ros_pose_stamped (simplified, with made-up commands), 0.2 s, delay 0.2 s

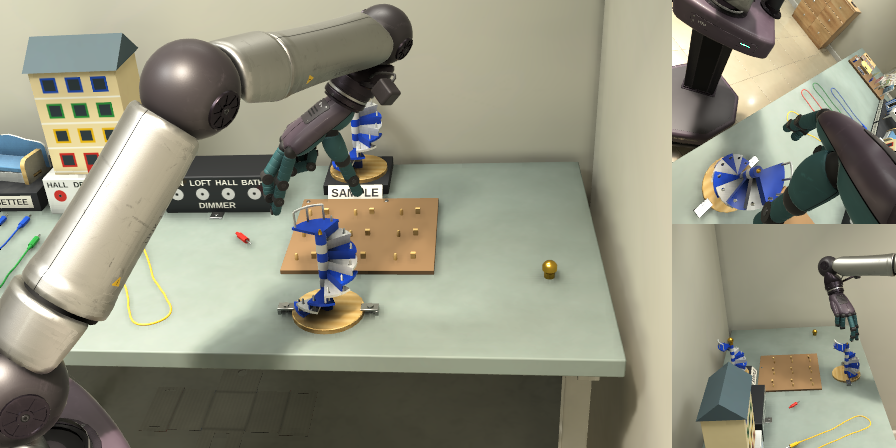R 532 119 992, 0 0 -100, -91 40 0, 96, tips 15 -12 123, 23 105 124, 5 102 126, -10 40 66, -21 39 59. Base. Camera -50 -759 1549, 50 71 -50, 79 -61 -8
pose: {position: {x: 0.5321, y: 0.1188, z: 0.9922}, orientation: {x: -0.546, y: 0.838, z: -0.001, w: 0.001}}
gripper: {position: 0.0960}
thumb: {thumb_x: 0.0147, thumb_y: -0.0116, thumb_z: 0.1232}
index: {index_x: 0.0231, index_y: 0.1052, index_z: 0.1244}
middle: {middle_x: 0.0052, middle_y: 0.1016, middle_z: 0.1257}
ring: {ring_x: -0.0097, ring_y: 0.0404, ring_z: 0.0659}
little: {little_x: -0.0212, little_y: 0.0390, little_z: 0.0594}
base: {forward: 0.0000, left: 0.0000, turn_left: 0.000}

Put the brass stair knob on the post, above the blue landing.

pose: {position: {x: 0.5449, y: 0.1116, z: 0.9925}, orientation: {x: -0.500, y: 0.866, z: -0.001, w: 0.000}}
gripper: {position: 0.0819}
thumb: {thumb_x: 0.0146, thumb_y: 0.0024, thumb_z: 0.1244}
index: {index_x: 0.0233, index_y: 0.0931, index_z: 0.1253}
middle: {middle_x: 0.0061, middle_y: 0.0962, middle_z: 0.1254}
ring: {ring_x: -0.0098, ring_y: 0.0403, ring_z: 0.0652}
little: {little_x: -0.0210, little_y: 0.0390, little_z: 0.0595}
base: {forward: -0.0001, left: 0.0000, turn_left: 0.000}
